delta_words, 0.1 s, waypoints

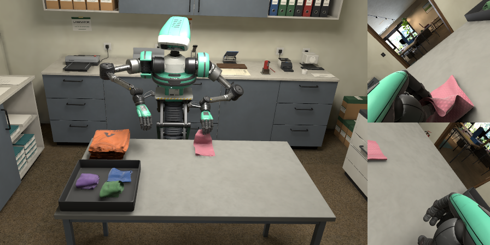R -196 865 1700, 0 100 -1, 52 0 -86, 26, tips 15 27 124, 21 67 125, 4 68 125, -13 68 122, -27 70 110. L 158 925 1764, 1 93 -36, -5 36 93, 0, tips 15 -44 122, 17 -56 126, 4 -52 125, -12 -47 122, -28 -50 109. Base. Camera 1012, 1 44 90, 100 -3 0

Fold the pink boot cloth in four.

R right 0 close 1t500500500i500500500m500499500r500500500l500500500 L up 5 near 21 tipaway 8 tipleft 1t504475487i502518492m501508496r500499500l500500500 B500500500
